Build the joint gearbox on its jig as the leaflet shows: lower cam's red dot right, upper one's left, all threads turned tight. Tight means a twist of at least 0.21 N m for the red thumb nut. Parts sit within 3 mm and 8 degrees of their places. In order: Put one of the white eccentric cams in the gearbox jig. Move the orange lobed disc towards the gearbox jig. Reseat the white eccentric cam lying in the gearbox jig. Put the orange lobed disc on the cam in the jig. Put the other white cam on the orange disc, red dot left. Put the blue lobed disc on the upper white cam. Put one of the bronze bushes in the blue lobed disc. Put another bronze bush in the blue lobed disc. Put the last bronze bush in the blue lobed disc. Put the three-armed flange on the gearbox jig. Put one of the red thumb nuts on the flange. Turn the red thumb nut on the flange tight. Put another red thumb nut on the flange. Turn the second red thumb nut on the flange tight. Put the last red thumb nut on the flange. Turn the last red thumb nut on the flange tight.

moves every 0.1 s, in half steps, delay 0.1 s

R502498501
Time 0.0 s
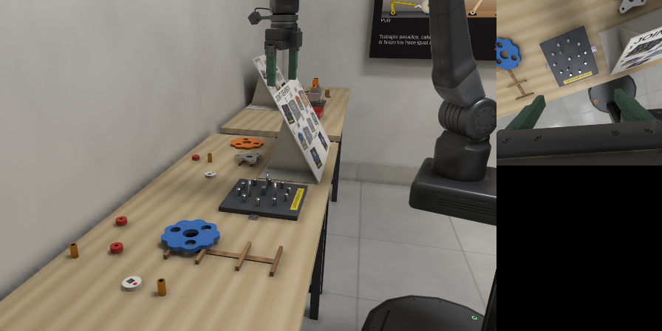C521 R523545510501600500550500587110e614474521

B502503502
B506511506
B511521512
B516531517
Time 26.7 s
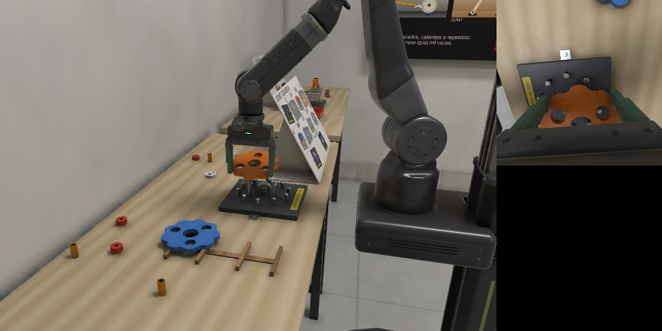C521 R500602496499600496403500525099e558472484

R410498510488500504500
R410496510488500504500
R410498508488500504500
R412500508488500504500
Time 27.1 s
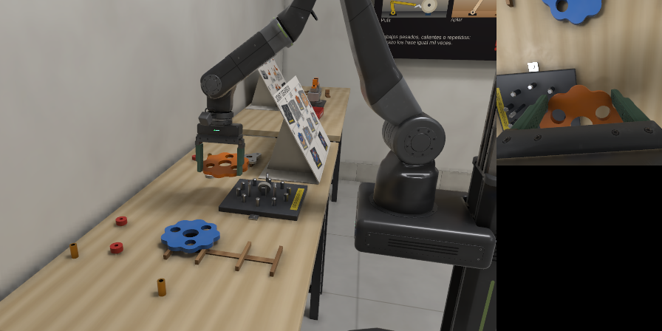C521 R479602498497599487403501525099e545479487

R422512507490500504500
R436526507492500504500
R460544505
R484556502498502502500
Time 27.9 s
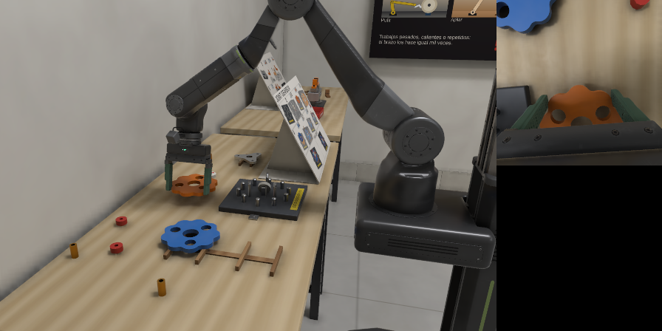C521 R460618500495597478403500526099e525495491

R502518500
R502504500
hold
hold
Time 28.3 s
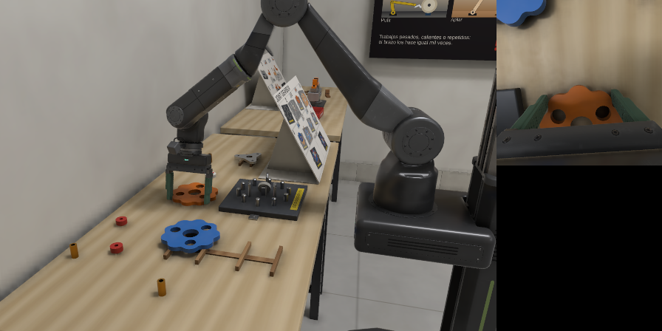C521 R460624500494597479403500526099e522497491

hold
R502500502
R502504502
R502504500
R502504500
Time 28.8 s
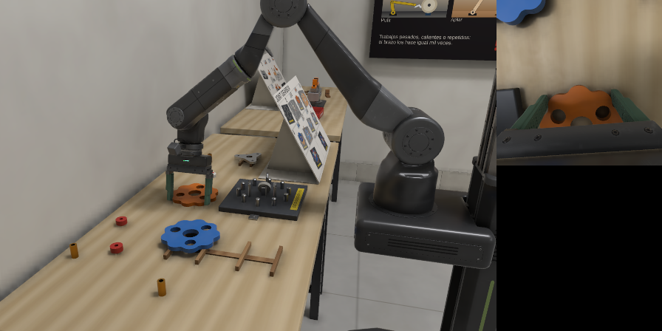C521 R460625500494598479403500526099e522498492

hold
hold
R502498500
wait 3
R502498500500500500510
R502498500500500500506
hold
hold
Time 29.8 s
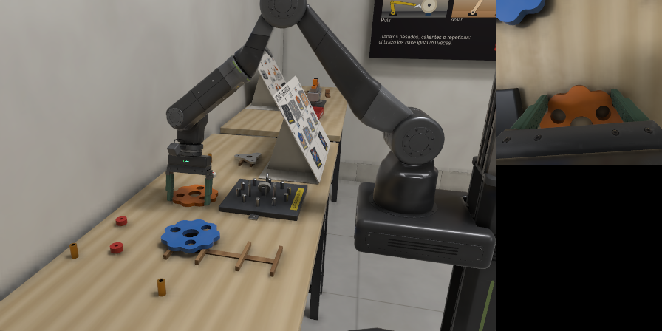C521 R460625500495597478403500526099e521498492

hold
hold
hold
R502482500
R502460500
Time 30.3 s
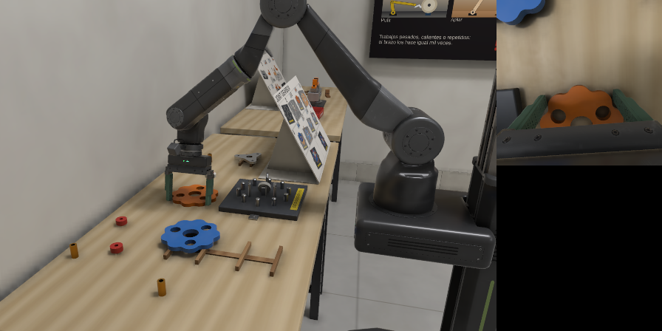C521 R460624500495598478403500526105e521498492

R502440500
R502426500
R506420502500498500500
R514420502502498500487
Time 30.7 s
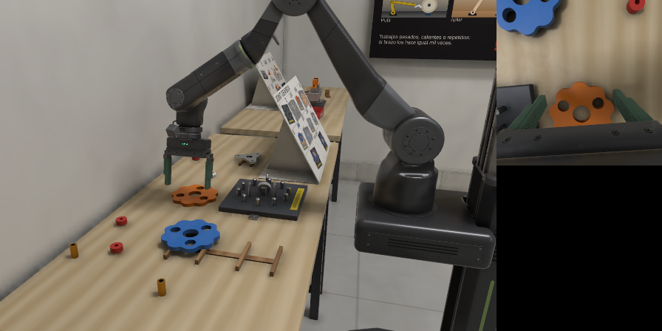C521 R460611500494598479403500526105e528492491

R544440507504498500500
R578466513506496498476
R598484516508494498500
R602494516508494498487
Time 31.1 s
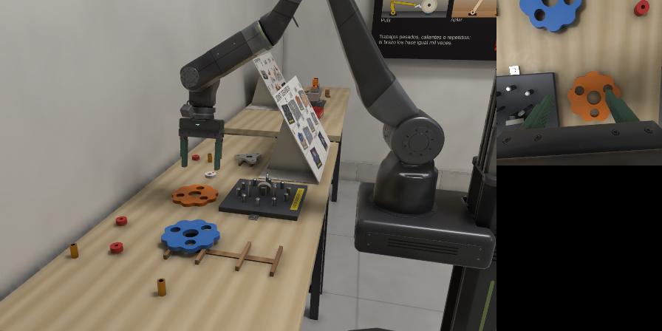C521 R472600502495598482403500523081e540482490

R604498518508494498500
R604500518508496498488
R604500516508496498500
R604502516510494496494
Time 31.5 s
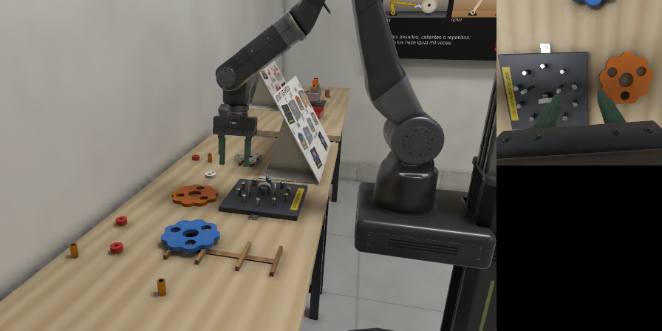C521 R494599506497599488402499520056e554474490

R590518514508494496500
R568540511506496498500
R538548507
R514542502
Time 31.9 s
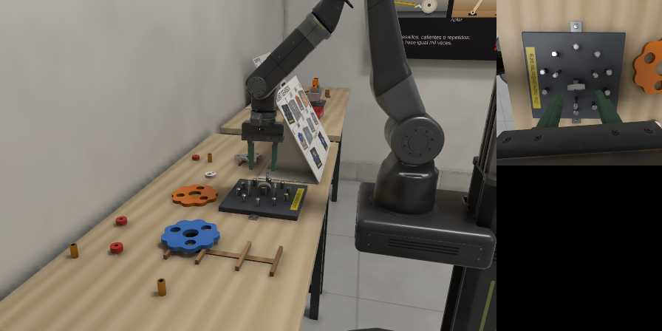C521 R512605509499600493401500516050e561471490

R502524500
R502508500
hold
hold
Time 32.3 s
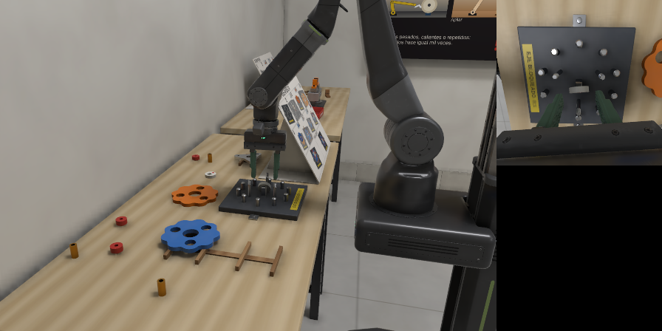C521 R512610509499600493401500516050e557473491

R500516498500498500500
R500534498
R502540500500498500500
R502534500
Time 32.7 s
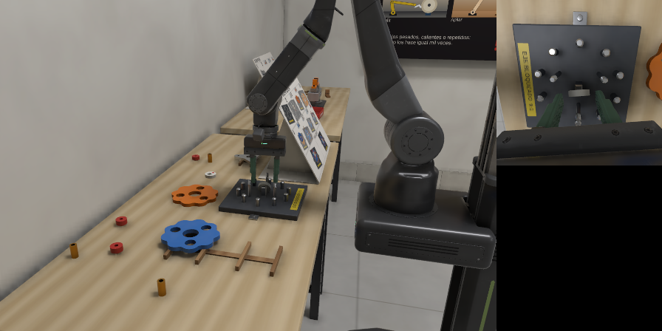C521 R512615509499600493401500515050e553475491

R502518500502498500500
hold
hold
R502500500500500502473
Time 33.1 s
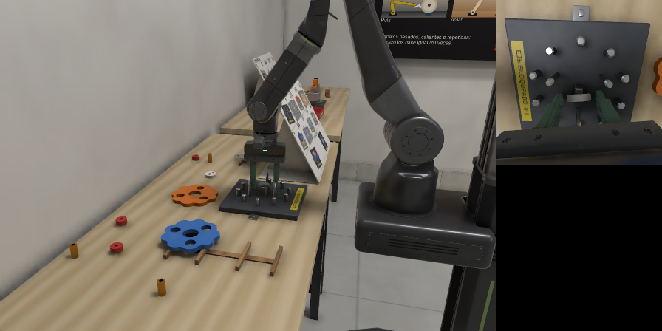C521 R512618509499600494401500514050e549477492

hold
hold
hold
hold
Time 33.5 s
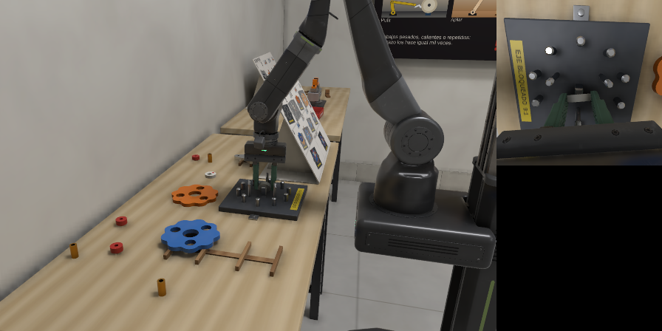C521 R512619509499600494401500514035e549477492

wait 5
R502484502
R502468504
R504450504
R502438500
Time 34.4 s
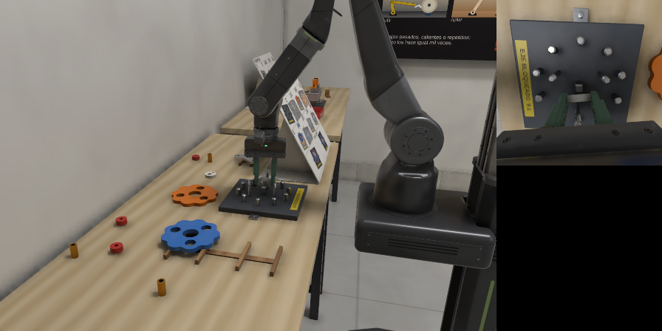C521 R512614510499600494401500514035e552475491

R502436488504500498500
R502444472510500498500
R501468448518500498500
R501492430524500496500
